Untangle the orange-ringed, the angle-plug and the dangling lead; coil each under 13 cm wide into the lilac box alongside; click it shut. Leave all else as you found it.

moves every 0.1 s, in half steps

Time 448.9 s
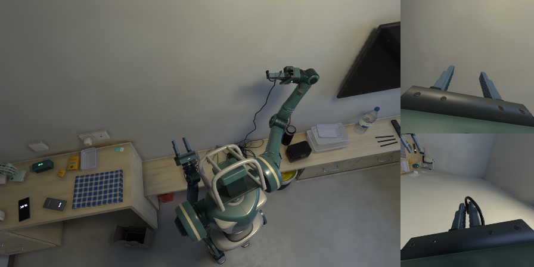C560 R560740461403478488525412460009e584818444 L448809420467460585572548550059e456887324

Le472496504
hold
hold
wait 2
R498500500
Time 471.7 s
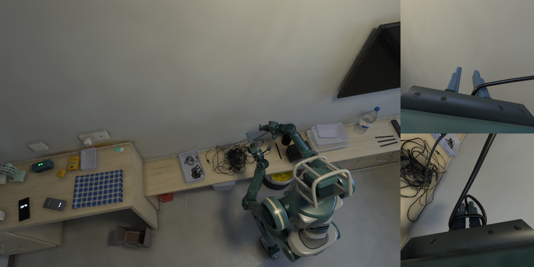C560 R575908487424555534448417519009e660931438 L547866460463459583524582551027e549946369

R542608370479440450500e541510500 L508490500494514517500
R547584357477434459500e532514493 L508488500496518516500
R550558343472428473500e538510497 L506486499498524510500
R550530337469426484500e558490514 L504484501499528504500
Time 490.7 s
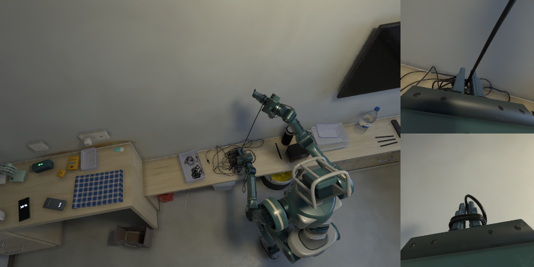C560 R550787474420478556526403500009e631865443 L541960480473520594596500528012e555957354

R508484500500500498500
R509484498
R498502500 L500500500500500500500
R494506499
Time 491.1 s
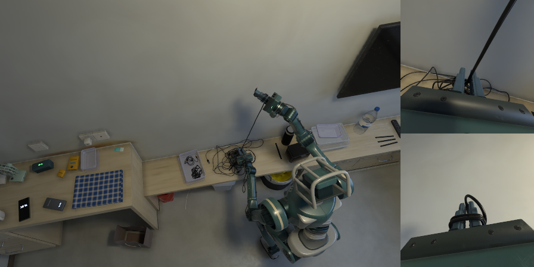C560 R552786474420477555527404499009e631865443 L541959480473519594596500528012e555957354

hold
hold
hold
hold
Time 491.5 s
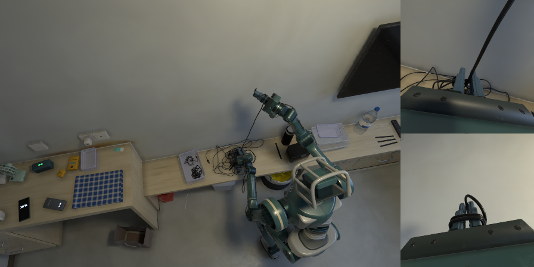C560 R551786474420478556526403499009e631865443 L541959480473519594596500528012e555957354

R498512500 L500494502490500498528
R498522500 L499484506481498493500
R500518500 L498474508477498492500
L501474506477500492500
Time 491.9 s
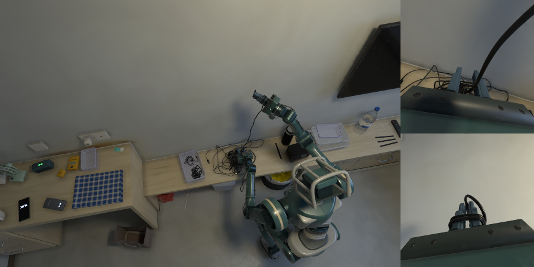C560 R551789474420478555526403499009e631867444 L541957481472530591596500529031e550955357

R500502500 L501472506477500494500
L501476506479500495500
L501484504486500497500
hold
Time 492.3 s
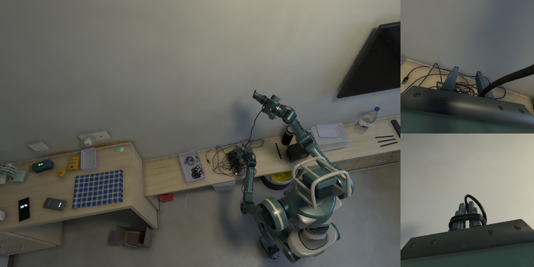C560 R551789474420478556525403499009e631867444 L541952482474544586596500529040e546951364

hold
hold
hold
hold
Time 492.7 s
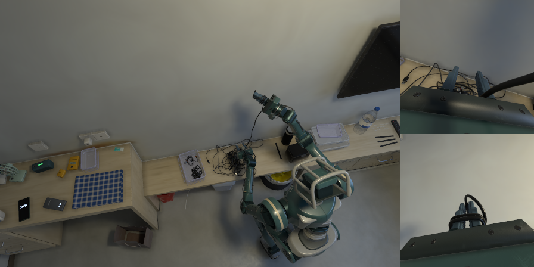C560 R551790474420479556525403499009e631867444 L541952482474544586596500529040e546951364

hold
hold
L502500500500502500500
L508502500498516500500
L513504497496530499500
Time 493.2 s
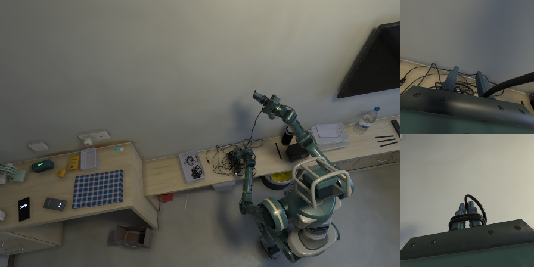C560 R551790474420479556525403499009e631867444 L542952482480545587598500522040e544951364

L515506496496536499500
L518506494498538500500
L518506494498538500500
L515506496496538499500
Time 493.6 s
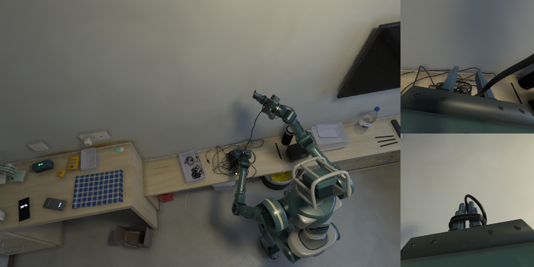C560 R551790474420479556525403499009e631867444 L545953481501546589600500499040e532946361

L515506496498538500500
L515504496500538500500
L516502494500538500500
L514500495498538500500
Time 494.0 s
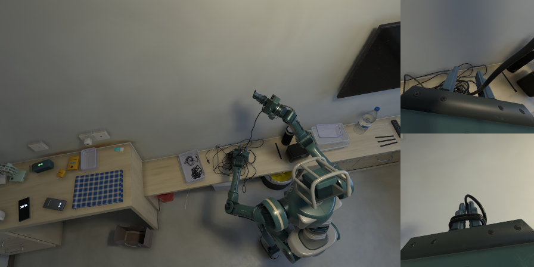C560 R551790474420479556525403499009e631867444 L548954480527547584595501469040e520938360

L512500495499538498500
L512500493500538498500
L512500493500538500500
L514500493500538500500
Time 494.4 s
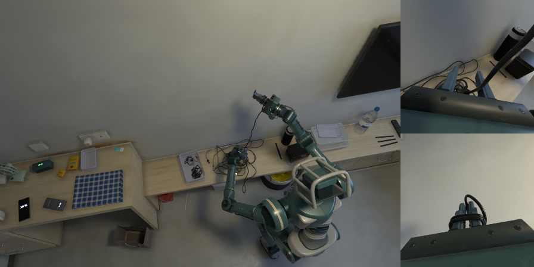C560 R551790474420479556525403499009e631867444 L551955479548548573583500445040e515931363

L514496493500538498500
L513498491500538498500
L511498490500538500500
L511500490500536500500
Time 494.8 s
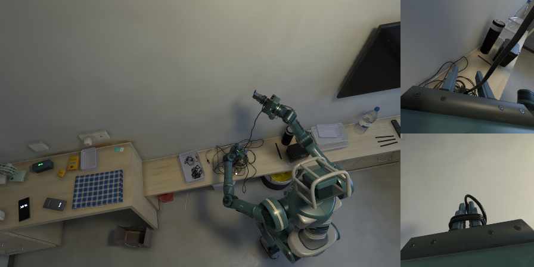C560 R551790474420479556525403499009e631867444 L553954477567547558566499424040e518930369

L508498494500524500500
hold
hold
hold
hold
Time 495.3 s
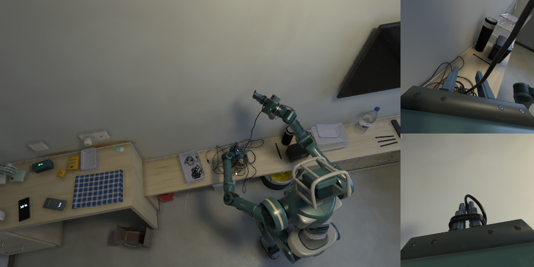C560 R551790474420479556525403499009e631867444 L554954477571547553560499420040e519929373

L479488485
L458474469
L448468461e461482464
L452472462500500498484
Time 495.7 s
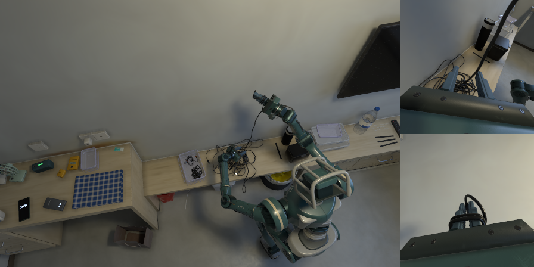C560 R551790474420479556525403499009e631867444 L546949471570547553560499420040e514927367

L462486468
L474508471503502495500
L487532476506502491500
L497556479507500489500
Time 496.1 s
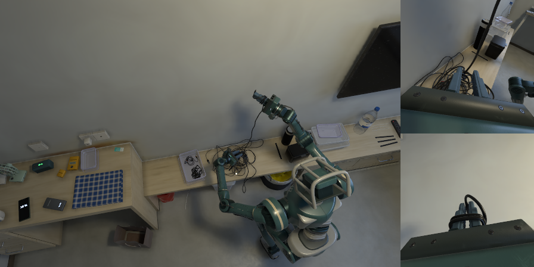C560 R551790474420479556525403499009e631867444 L541952465573543554560499420024e512928361

L504564483509498490500
L504566483509500490500
L504564483509500490500
L504560484509500490500
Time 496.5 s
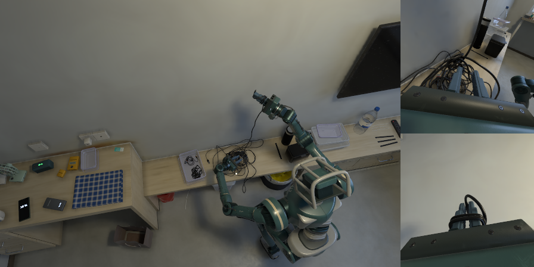C560 R551790474420479556525403499009e631867444 L542966461576534556560499420024e517935358

L505538489
L501514496502500499500
hold
hold
